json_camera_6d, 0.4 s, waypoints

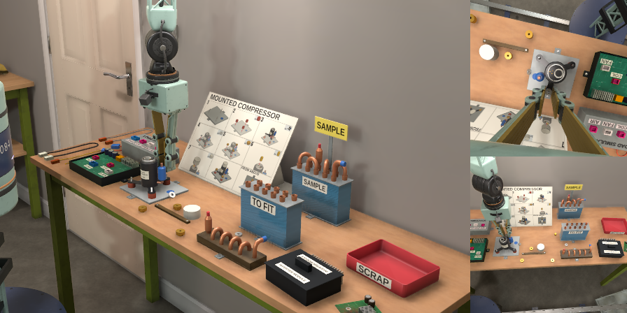R -196 15 1875, 0 93 36, -72 -24 65, 17. Base. Camera 1458, 0 -94 -35
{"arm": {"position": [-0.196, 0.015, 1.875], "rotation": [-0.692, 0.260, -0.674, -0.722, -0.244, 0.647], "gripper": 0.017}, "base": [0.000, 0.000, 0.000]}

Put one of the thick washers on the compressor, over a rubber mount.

{"arm": {"position": [-0.199, 0.022, 1.880], "rotation": [-0.681, 0.258, -0.685, -0.732, -0.246, 0.635], "gripper": 0.016}, "base": [0.000, 0.000, 0.000]}
